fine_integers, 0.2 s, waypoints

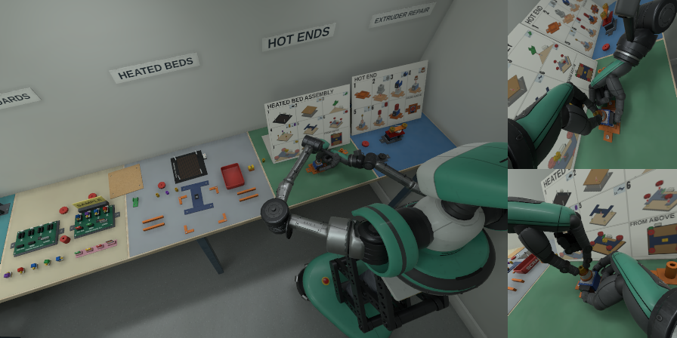R 495 99 33, 0 85 -52, 100 0 1, 21, tips 17 22 124, 17 71 125, 6 45 63, -10 43 56, -22 42 51. L 503 105 82, 0 1 -100, -56 83 1, 1, tips 20 -35 124, 16 -58 125, 7 -44 65, -9 -41 57, -21 -41 52. Base. Camera -86 590 1061, 54 -15 -83, -31 -95 -3
49520,9869,3275,-15991,-16040,-9054,2118,1664,2152,12418,1676,7065,12511,643,4474,6254,-991,4288,5609,-2194,4235,5093,50299,10532,8190,-9249,30010,167,75,2001,-3532,12358,1586,-5799,12497,670,-4416,6504,-942,-4077,5741,-2126,-4059,5236,0,0,0

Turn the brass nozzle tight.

49515,9823,2854,-16023,-16062,-8992,582,1686,5555,11218,2027,3597,11139,643,4476,6245,-1002,4313,5602,-2135,4151,5158,50392,10325,8256,-2123,31308,158,0,1554,-5116,11761,1884,-4097,11797,670,-4516,6304,-1042,-4177,5641,-2126,-4159,5136,-1,0,3
